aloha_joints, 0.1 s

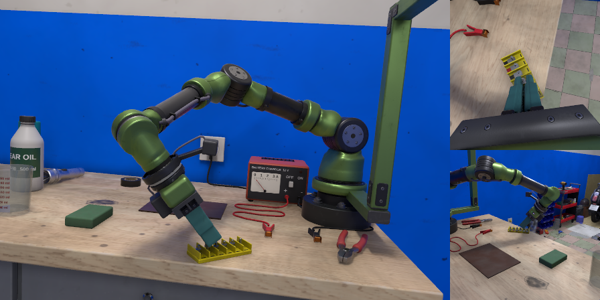R joints -15 69 55 69 -67 116 5, 274 319 939, -57 -23 -79, -38 92 1, 8. Camera 192 920 1157, 11 -99 -11, -99 -12 7
[-0.266, 1.206, 0.958, 1.202, -1.166, 2.031, 0.084, 0.08]

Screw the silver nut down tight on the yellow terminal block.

[-0.103, 1.209, 1.043, 1.343, -0.992, 1.772, 0.505, 0.08]
